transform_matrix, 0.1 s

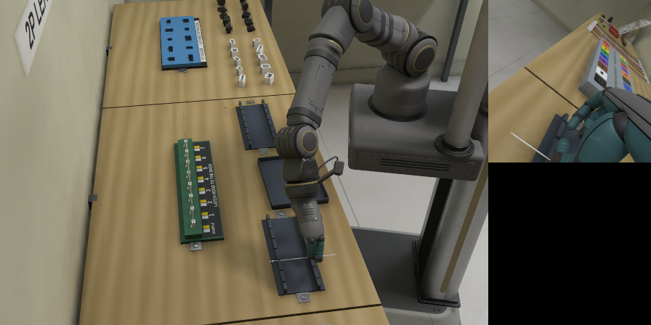R 237 519 846, -11 -3 -99, -20 98 0, 6, tips 15 26 90, 15 53 92, 5 36 62. Base. Camera 259 1247 1647, 12 -77 -63, -99 -16 0
matrix: -0.973 -0.200 -0.113 0.237 -0.198 0.980 -0.026 0.519 0.116 -0.003 -0.993 0.846; gripper: 0.006; thumb: 0.015 0.026 0.090; index: 0.015 0.053 0.092; middle: 0.005 0.036 0.062
base: 0.000 0.000 0.000

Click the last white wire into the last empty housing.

matrix: -0.971 -0.208 -0.115 0.237 -0.207 0.978 -0.020 0.516 0.116 0.005 -0.993 0.841; gripper: 0.005; thumb: 0.015 0.027 0.090; middle: 0.005 0.036 0.063
